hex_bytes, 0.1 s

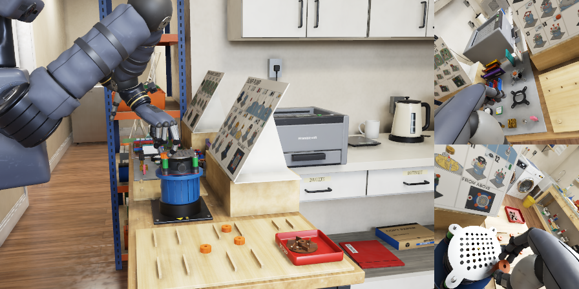R -144 252 1145, 4 100 -1, 89 -5 -45, 18, tips 19 30 124, 24 61 125, 6 65 125, -10 43 56, -22 42 51. L -320 207 1516, 0 100 0, -85 0 -53, 96, tips 15 12 123, 21 -106 124, 4 -106 125, -13 -107 122, -28 -104 102. Base. Camera 446, 0 20 98, 100 1 0

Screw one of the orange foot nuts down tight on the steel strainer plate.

7FC80A7A5800800800C5F8047EC8018038147FF801811800800800800800800800800800800800800800000800800800800800800800800800800800800800800800800800800
